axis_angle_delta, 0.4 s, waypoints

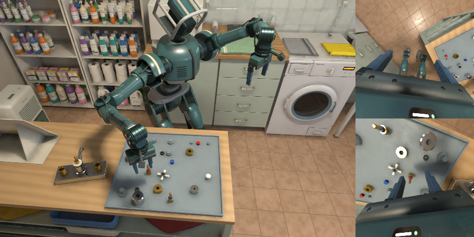R 421 -546 988, -1 0 -100, -28 -96 0, 52. L 494 86 1192, 0 0 -100, 0 -100 0, 110. Base. Camera 995 -834 1837, -56 48 -68, 66 75 -2

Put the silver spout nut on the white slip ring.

right position: 11.4 8.8 -2.1; rotation: -0.04 -0.05 1.00 8.1
left position: 0.0 0.0 0.0
base: 0.0 0.0 0.0
